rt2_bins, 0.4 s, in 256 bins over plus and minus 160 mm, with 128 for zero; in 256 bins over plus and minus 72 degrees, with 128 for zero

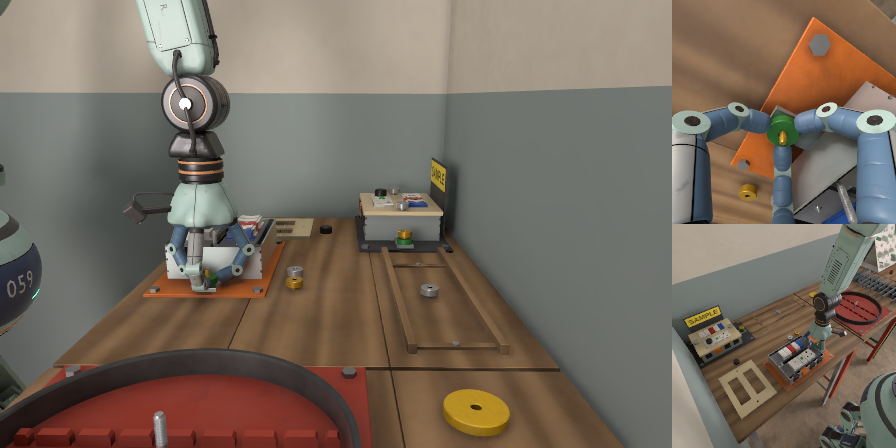R 338 -20 12, 0 1 -100, 9 100 1, 25, tips 0 -21 132, 18 9 131, -18 9 131. Base. Camera 464 -718 271, 8 97 -24, 100 -8 0

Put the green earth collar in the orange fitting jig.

0 128 128 128 128 128 128 208 128 126 129 131 130 129 125 129 129 128 128 128
